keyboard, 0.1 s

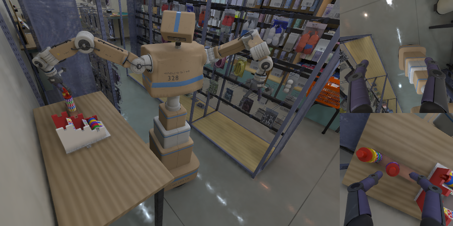R -646 586 966, 12 96 24, 89 0 -45, 62, tips 0 -40 146, 0 39 146. L 507 537 860, 0 100 0, -91 0 -42, 126, tips 0 75 146, 0 -74 147. Base. Camera 772, 3 60 80, 100 -5 0

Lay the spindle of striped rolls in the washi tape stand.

R> d1 s1 i2 q4 l1
